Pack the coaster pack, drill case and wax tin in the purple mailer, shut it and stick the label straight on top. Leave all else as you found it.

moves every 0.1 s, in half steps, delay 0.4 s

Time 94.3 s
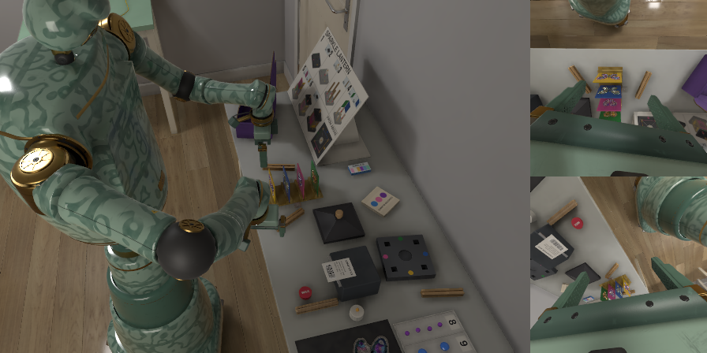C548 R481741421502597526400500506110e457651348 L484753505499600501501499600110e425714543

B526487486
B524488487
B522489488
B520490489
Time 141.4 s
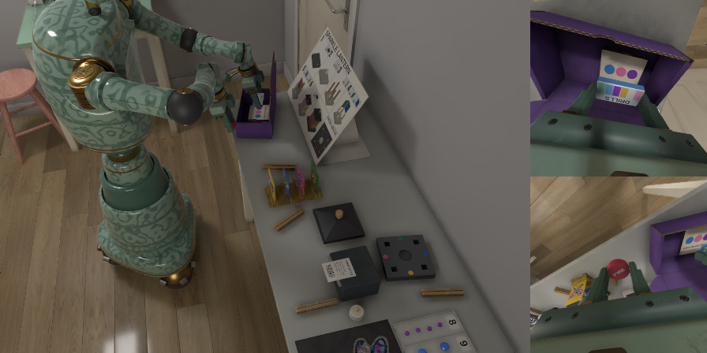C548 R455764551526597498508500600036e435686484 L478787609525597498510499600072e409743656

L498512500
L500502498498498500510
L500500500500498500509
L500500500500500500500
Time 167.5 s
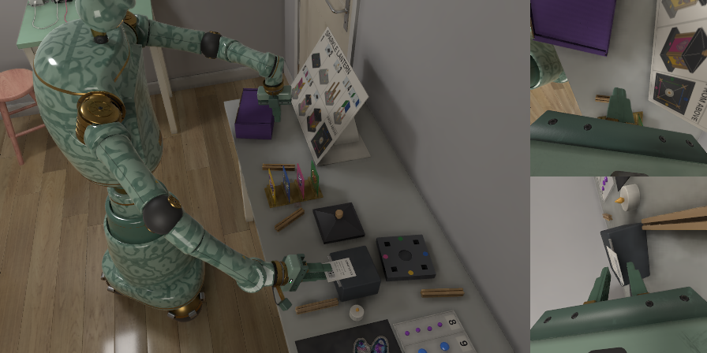C548 R526781417593531520470595493030e425712416 L495766560507600499599493488000e439719611

hold
hold
R498504500
R496492500
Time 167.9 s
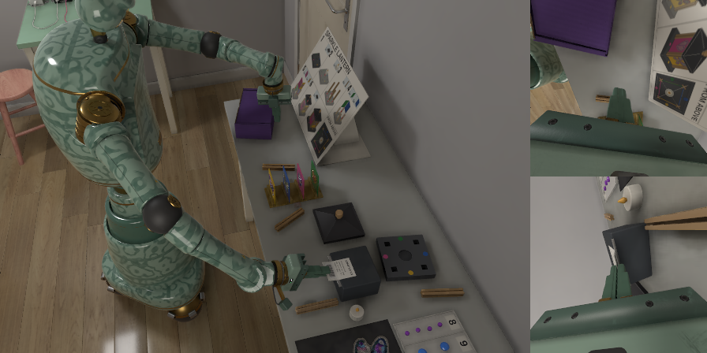C548 R526780416593530520471595494000e425712417 L494766560507600499599493488000e439719611

R494474500
R492452503
R488440505
R479446521500502500500
R469456542500504500500
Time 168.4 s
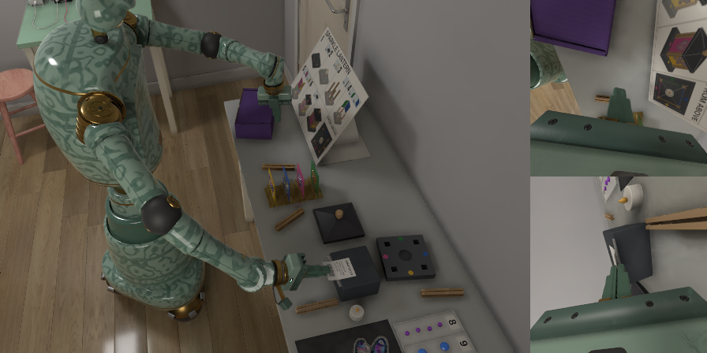C548 R526778416593531520470595493000e423710415 L495766560507600499599493488000e439719611

R458462565500504500500e458476473
R451470581500504500500e467476480
R448474588500504500500e473484486
R446476588500506500500e483486491
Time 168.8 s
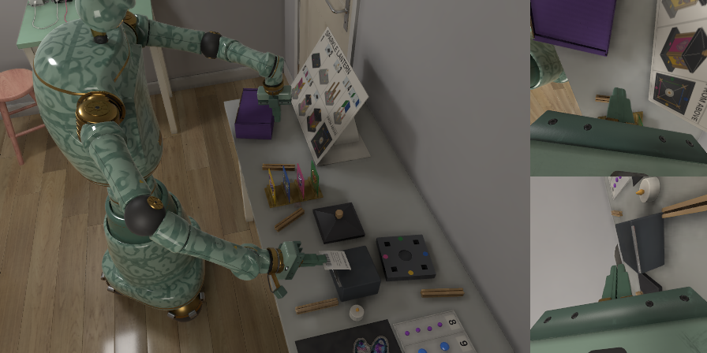C548 R522768420593531519470595494000e417704409 L495766560507600499599493488000e439719611

R448476588500506500500
R450480587500506500500
R454482591500506500500
R458484593500506500500
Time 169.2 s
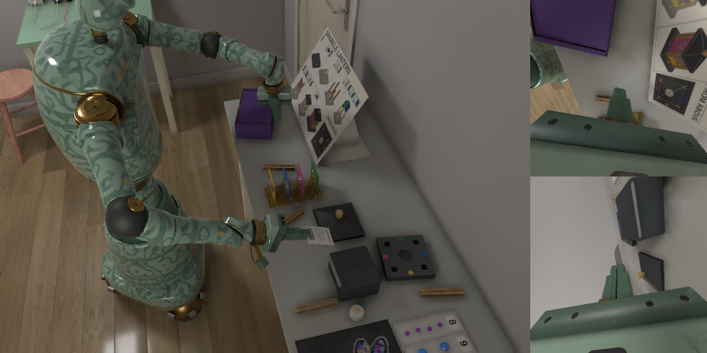C548 R510760439594531515469595496000e408698404 L494766560507600499599493488000e439719611

R462484595500506500500
R466486596500506500500e558512532
R470490600500504500500e571516545
R472492600500506500500
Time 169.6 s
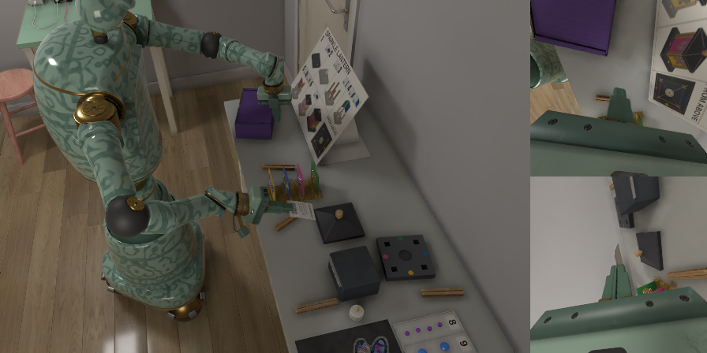C548 R500756459594532510468595497000e411699405 L494766560507600499599493488000e439720611

R474492600500506500500
R474492600498506500500
R476496600500506500500e564550586
R479500602500506500500e556554595
